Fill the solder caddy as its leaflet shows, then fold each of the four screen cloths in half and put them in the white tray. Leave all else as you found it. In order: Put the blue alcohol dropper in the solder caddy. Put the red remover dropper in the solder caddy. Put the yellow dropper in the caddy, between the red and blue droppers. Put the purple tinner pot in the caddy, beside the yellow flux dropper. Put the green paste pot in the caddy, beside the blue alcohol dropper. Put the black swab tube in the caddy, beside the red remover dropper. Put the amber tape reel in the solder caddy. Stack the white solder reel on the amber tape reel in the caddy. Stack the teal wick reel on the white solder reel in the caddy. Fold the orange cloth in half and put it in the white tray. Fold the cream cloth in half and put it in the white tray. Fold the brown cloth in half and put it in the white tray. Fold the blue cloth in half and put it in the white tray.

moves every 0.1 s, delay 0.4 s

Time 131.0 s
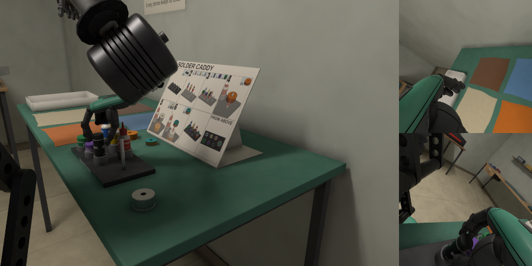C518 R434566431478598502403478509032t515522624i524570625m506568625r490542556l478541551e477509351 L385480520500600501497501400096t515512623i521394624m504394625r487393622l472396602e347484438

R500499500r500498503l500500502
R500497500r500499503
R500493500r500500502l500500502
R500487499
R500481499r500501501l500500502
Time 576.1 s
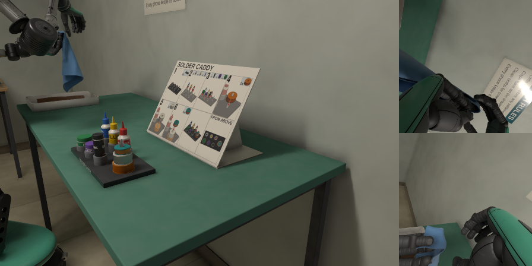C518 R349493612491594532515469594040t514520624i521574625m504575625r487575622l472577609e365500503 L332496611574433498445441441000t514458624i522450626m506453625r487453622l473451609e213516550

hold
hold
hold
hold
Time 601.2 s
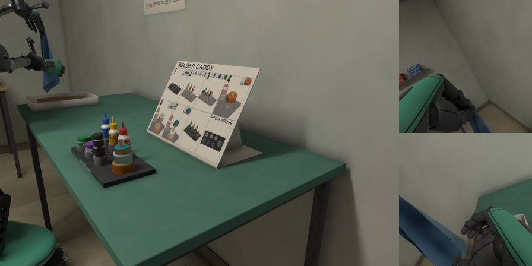C518 R309539626446534577582500557040t515519624i521574625m504575625r487575622l472577609e328518491 L296488642498580560531557424000t514456624i523449626m506451626r487453622l473451609e222485589

hold
hold
R501500500t500502500i500499500r500498500l500498500
R502500502t500509499i500496500m500498500r500496500l500495500
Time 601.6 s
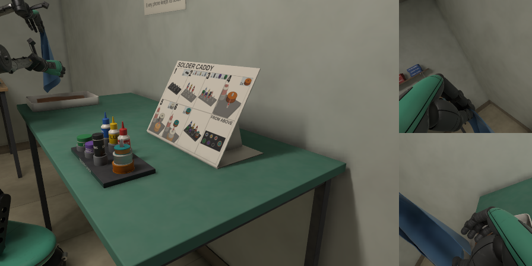C518 R309540629446534577582500557040t515519624i521574625m504575625r487575622l472577609e326518495 L296488642498580560531557424000t514456624i523449626m506451626r487453622l473451609e222485589

R502500503t500504500m500495500l500496500
R502500502t500508499i500496500m500497500r500496500l500496500
R502500502t500499500i500499500
R502500502t500499500i500499500r500497500l500498500
Rt501511498i500493499m500496499
Rt500500501i500498500m500498500
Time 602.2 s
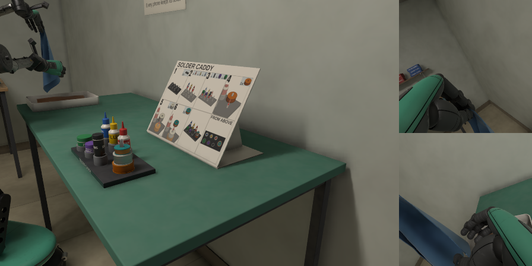C518 R309540630446534577582500557031t515525624i521571625m504572625r487571622l472573609e327518496 L296488642498580560531557424000t514456624i523449626m506451626r487453622l473451609e222485589

Rt500502500i500498500r500497500l500497500
R501499500t501510497i500494498m500496499r500495500l500494500
Rt500500501i500498500m500496500r500498500l500497500
Rt500506499i500497500m500498500r500498500l501497500
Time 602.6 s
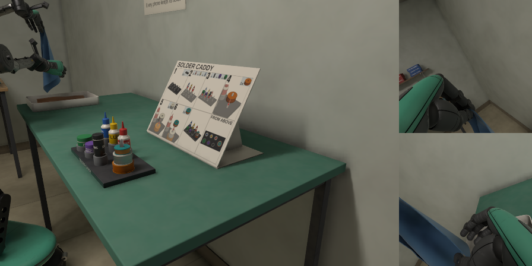C518 R310540630446534577582500557023t516530623i521566625m504569625r487568622l472571609e327518496 L296488642498580560531557424000t514456624i523449626m506451626r487453622l473451609e222485589

Rt499494502i500503502m500500501r500501500l501501500
Ri500501501m500499501
Rt499498501i500499500m500498500r500499500l500499500
Rt500501500m500499500
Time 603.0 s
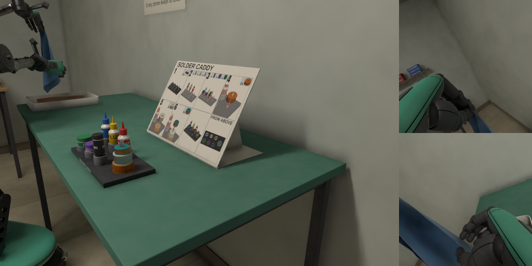C518 R310540631446534577582500557016t516533623i521563624m504566625r487564622l472566609e328518497 L296488642498580560531557424000t514456624i523449626m506451626r487453622l473451609e222485589

Rt501509498i500494499m500498499r500495500l500495500
Rt500504500i500496500m500495500r500495500l500496500
Ri500496500r500494500l500495500
Rt499500501i500497500m500496500r500494500l500495500
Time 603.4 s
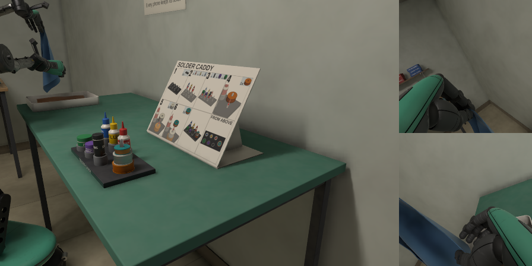C518 R310540631446534577582500557018t515531624i521564625m504565625r487564622l473566609e328518497 L296488642498580560531557424000t514456624i523449626m506451626r487453622l473451609e222485589

Rt500502500i500496500m500495500r500494500l500495500
Rt500504500i500496500m500495500r500494500l500495500
Rt500504500i500496500m500495500r500494500l500495500
Rt500504500i500496500m500495500r500494500l500495500
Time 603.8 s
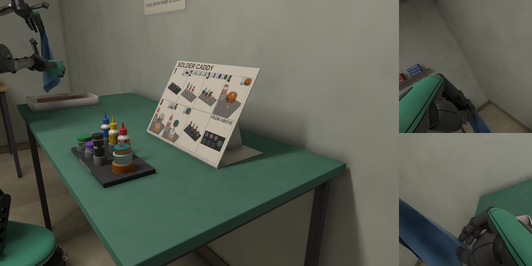C518 R310540631446534577582500557009t515535624i521559625m504561625r487559622l473561609e328518497 L296488642498580560531557424000t514456624i523449626m506451626r487453622l473451609e222485589

Rt500504500i500496500m500495500l500495500
Rt500504500i500495500m500495500l500496500
Rt500506500i500494499m500495500
Rt500507499i500494498
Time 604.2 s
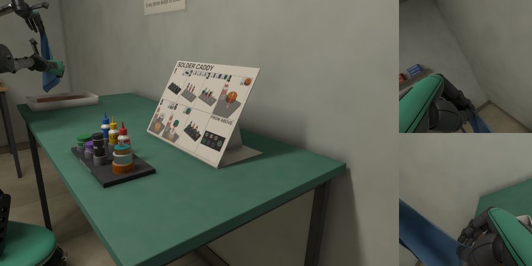C518 R310540631446534577582500557001t515538624i521554625m504555625r487551622l472555609e328518497 L296488642498580560531557424000t514456624i523449626m506451626r487453622l473451609e222485589

Rm500498499
Rt502520492i499488495m501494496
Rt504532484i498481492m501490494
Rt505538480i497478490m501488494
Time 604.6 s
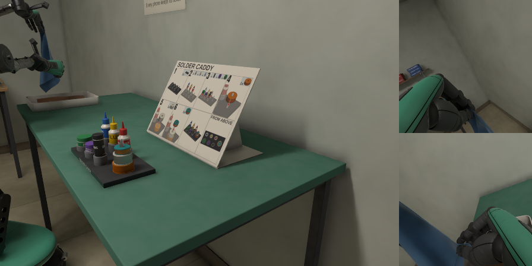C518 R310540631446534577582500557000t515539626i521552626m504550626r487547622l472549609e328518497 L296488642498580560531557424000t514456624i523449626m506451626r487453622l473451609e222485589

hold
Ri498478490
hold
hold
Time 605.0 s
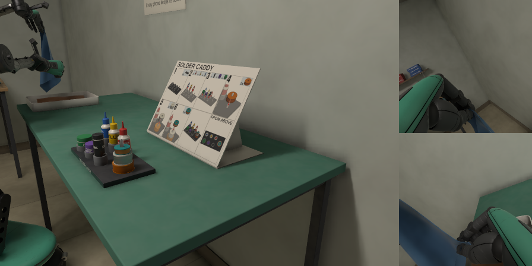C518 R310540631446534577582500557000t515541625i522552626m504550626r487547622l472549609e328518497 L296488642498580560531557424000t514456624i523449626m506451626r487453622l473451609e222485589

Rt504537481
hold
hold
Ri496478489
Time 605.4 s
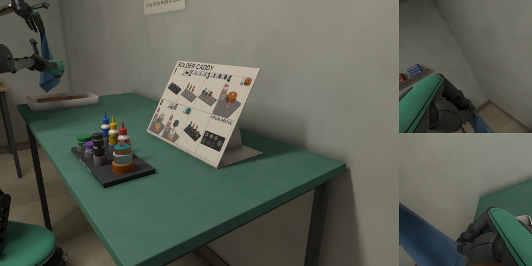C518 R310540631446534577582500557000t515542625i522551626m502547625r487547622l472549609e328518497 L296488642498580560531557424000t514456624i523449626m506451626r487453622l473451609e222485589

hold
hold
hold
hold
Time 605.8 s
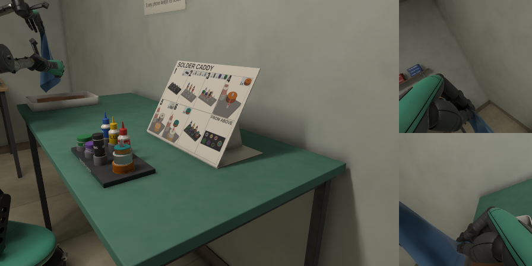C518 R310540631446534577582500557000t516543625i522551626m502547625r487547622l472549609e328518497 L296488642498580560531557424000t514456624i523449626m506451626r487453622l473451609e222485589

hold
R500499500499500500500
R501499500498500499500 L500500499
R502498501497500497500 L499500497
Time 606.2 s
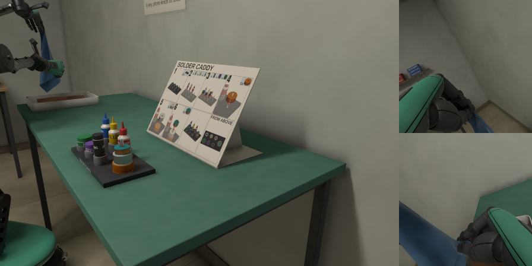C518 R310540631446534577582500557000t516544625i522552626m502547625r487547622l472549609e328518497 L296488642498580560531557424000t514456624i523449626m506451626r487453622l473451609e222485589

R503496501495499496500 L499500496499501500500
R504494502493499494500e528494511 L499501496
R504494502491498493500e530492514 L499501495499500500500
R505493503490498492500e528491516 L499501494499500500500
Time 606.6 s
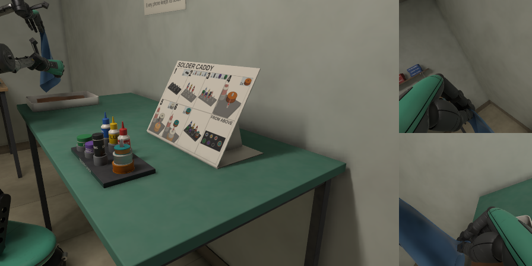C518 R311540631447536576582500557000t516544625i522552626m502547625r487547622l472549609e330518497 L296489642498580560531557424000t514456624i523449626m506451626r487453622l473451609e221485589

R506492503490497492500e525489517 L499501494499501499500
R506492503490496492500 L499502494499501499500
R506492503489496492500 L499501493
R507491504489495492500 L500502493499500500500
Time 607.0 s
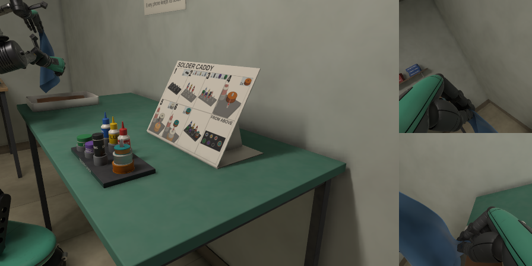C518 R312538631449547572581500558000t516544625i522552626m502546625r487547622l472549609e338516501 L295489640499581559531556423000t514456624i523449626m506451626r487453622l473451609e221485589

R509490504490494492500 L500502493498500500500
R510489504492493492500 L500502494
R511487505493491493500 L500502494499501499500
R511488505495489493500 L500502493
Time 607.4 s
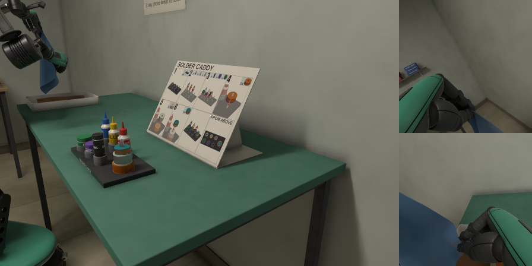C518 R315535632453565560578500563000t516544625i522552626m502546625r487547622l472549609e350510510 L295490637500582558530555422000t514456624i523449626m506451626r487453622l473451609e220487588

R510490504498489493500 L499502493
R509492503500488493500 L499503494499500500500
R508492502500488493500 L500503494499500499500
R507492502501488494500 L500503494
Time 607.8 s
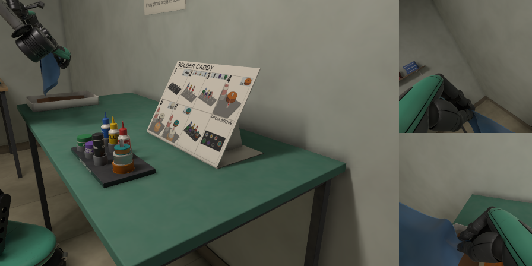C518 R320530634454576546570499571000t516545625i522553626m502546625r487547622l472549609e358503516 L295491634501583556530553421000t514456624i523449626m506451626r487453622l473451609e219488587

R506492502502488494500 L500503494499501500500
R506493502502488494500 L500503494499501500500
R506494502502488493500 L500503494
R506494503502489493500 L500503494
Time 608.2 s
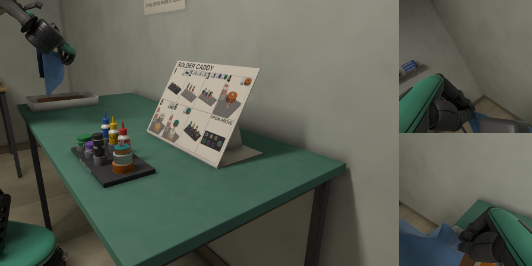C518 R324527635455581537556493582000t516545624i522553626m502546625r487547622l472549609e365497518 L295492632502583555530552420000t514456624i523449626m506451626r487453622l473451609e219489587

R506493502503489494500 L500503494499500499500
R506493502503488494500 L500503494
R506493502503488494500 L500503494
R505493502503488494500 L500504495
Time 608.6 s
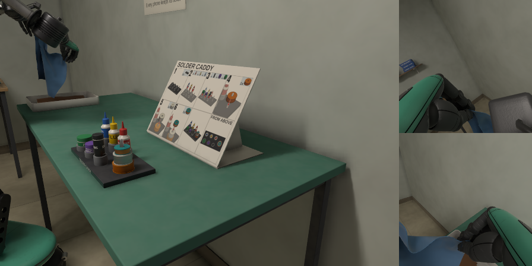C518 R326524636457584532540486591000t515545624i522552626m502546625r487547622l472549609e370492519 L295494629503584555529551419000t514456624i523449626m506451626r487453622l473451609e219490586

R505493503503489494500 L500504495
R506493503504489494500 L501504495499500499500
R505492503504488494500 L501504494
R506492503504488494500m503491495 L501504494499500500500
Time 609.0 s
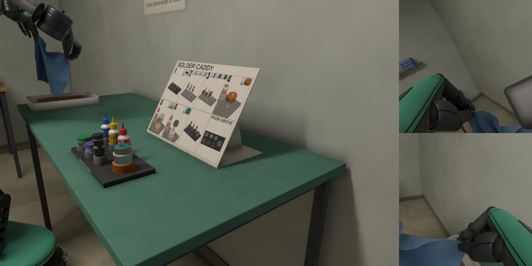C518 R329522637459587529525480595000t515545624i522552626m502547625r487547622l472549609e373487520 L295495627504584554530551419000t514456624i523449626m506451626r487453622l473451609e219491585

R506492503504489494500 L501504494499500501500
R506491504505489495500 L501504495499499501500
R505491504505488495500 L500504496499499501500
R506491504506488495500 L500504496498499501500e503506494
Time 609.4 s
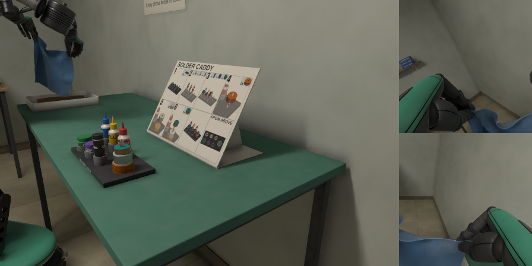C518 R331518638463589526504473596000t515546624i522552626m502547625r487547622l472549609e376481522 L295497624505585553530550419000t515456624i523449626m506451626r487453622l473451609e219493584

R506491503506489495500 L501504496e504509491
R505490503506489495500 L501504495499499501500e505509491
R505490504506489495500 L501505495499499502500e505509491
R506491504507489495500 L501505496498499502500e505508491
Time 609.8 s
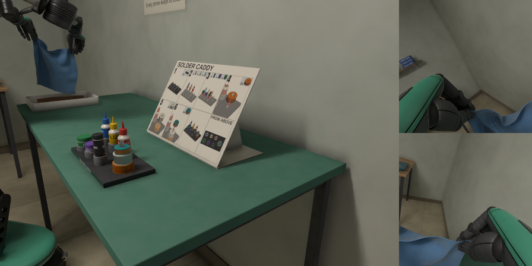C518 R334515639465590527488467594000t515546624i522552626m502547625r487547622l472549609e377479523 L296499622503585552530549418000t515456624i523449626m506451626r487453622l473451609e220493583

R506491503507489496500 L501505496e505507491
R505492503506489496500 L502505496499499501500e505506491
R504493503506490496500 L501504497499499502500e505506492
R504493503506492497500 L501503497e504505494
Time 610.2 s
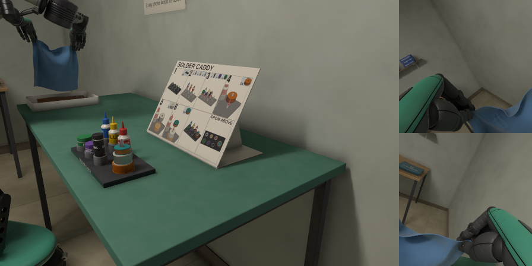C518 R337511641467590529468460586000t515546624i522552626m502548625r487547622l472549609e377478525 L296501620500587550530548417000t515456624i523449626m506451626r487453622l473451609e222498578

R503495502505493498500 L501503498499499501500e503503495
R502496501503495499500 Le502502497
L500501499
R500500500500499499500
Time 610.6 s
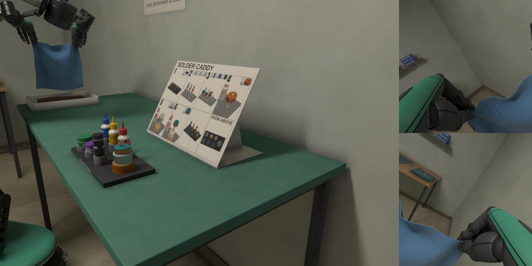C518 R339508643468589533453455576000t514546624i522552626m502548626r487547622l472549609e375480528 L297503619498588548530547417000t514456624i523449626m506451626r487453622l473451609e224500575

R500499500
hold
hold
hold
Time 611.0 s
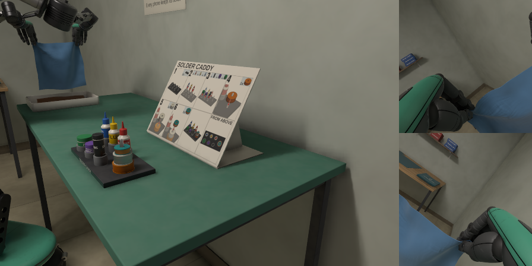C518 R340506643467588534448453571000t514546624i522552626m502548626r487547622l472549609e374480529 L297504618497588547530546416000t514456624i523449626m506451626r487453622l473451609e225501574

hold
hold
hold
hold
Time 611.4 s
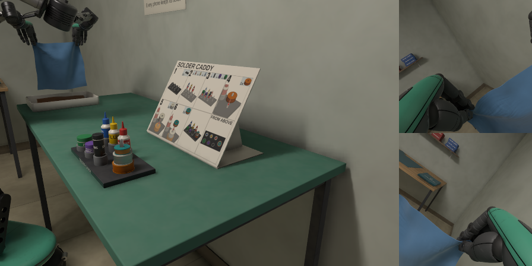C518 R340506643467588534448453571000t514546624i522552626m502548626r487547622l472549609e374480529 L297504618497588548530546416000t514456624i523449626m506451626r487453622l473451609e225501574

hold
hold
hold
hold
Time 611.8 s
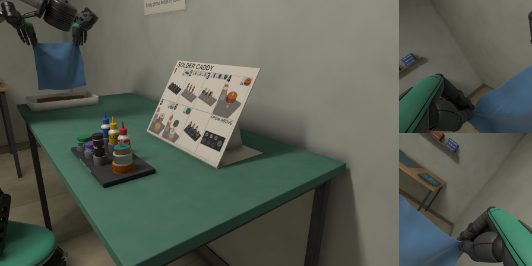C518 R340506643467588534448453571000t514546624i522552626m502548626r487547622l472549609e374480529 L297504618497588548530546416000t514456624i523449626m506451626r487453622l473451609e225501574

hold
hold
hold
hold
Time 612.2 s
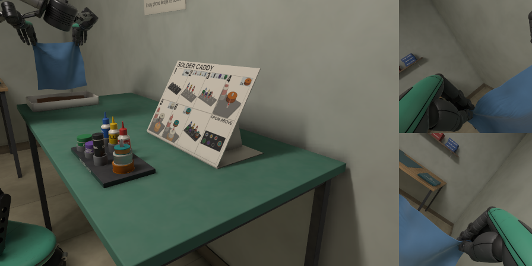C518 R340506643467588534448453571000t514546624i522552626m502548626r487547622l472549609e374480529 L297504618497588548530546416000t514456624i523449626m506451626r487453622l473451609e225501574

hold
hold
hold
hold
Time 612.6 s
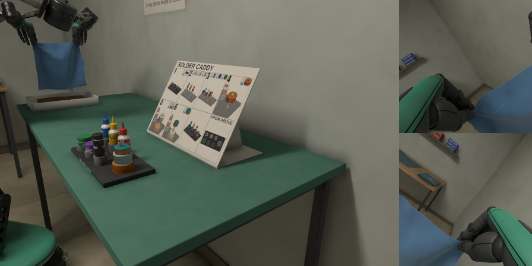C518 R340506643467588534448453571000t514546624i522552626m502548626r487547622l472549609e374480529 L297504618497588548530546416000t514456624i523449626m506451626r487453622l473451609e225501574

hold
hold
hold
hold
